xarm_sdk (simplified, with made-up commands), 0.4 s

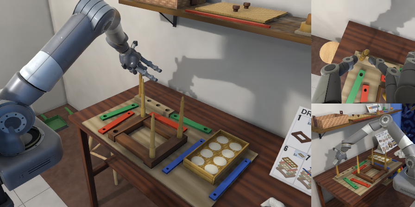R 780 183 195, 56 7 -83, 21 -98 6, 30, tips 0 -28 176, 30 123 159, 0 25 178, -30 125 157. Camera -133 -742 786, 64 56 -52, 66 -75 2
arm.set_servo_cartesian([779.6, 182.8, 195.5, 176.0, -34.0, 14.1])
arm.set_gripper_position(166)
arm.move_thumb(0.0, -27.7, 175.8)
arm.move_index(30.3, 122.8, 158.7)
arm.move_middle(0.0, 25.3, 177.7)
arm.move_ring(-30.3, 124.6, 157.1)

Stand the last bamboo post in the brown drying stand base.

arm.set_servo_cartesian([790.5, 183.6, 187.7, 176.0, -34.0, 14.1])
arm.set_gripper_position(132)
arm.move_thumb(0.0, -24.7, 175.3)
arm.move_index(30.3, 124.3, 157.3)
arm.move_middle(0.0, 21.8, 177.2)
arm.move_ring(-30.3, 124.6, 157.3)
